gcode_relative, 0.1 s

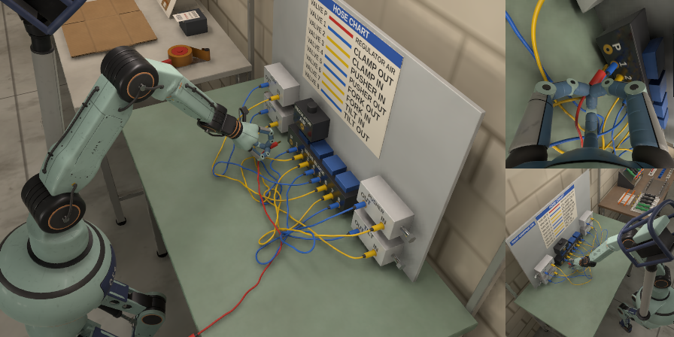R 511 363 59, 67 24 -70, 63 -68 37, 1, tips 0 -8 133, 7 4 130, -7 7 134. Base. Camera 447 -811 1105, 1 72 -70, 100 -2 0

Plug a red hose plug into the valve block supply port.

G91 G1 X5.5 Y5.7 Z-4.7 A0.2 B-0.2 C-0.4 S0.0
M100 (thumb) 0.0 1.1 -0.9
M100 (index) -1.0 -0.4 -0.4
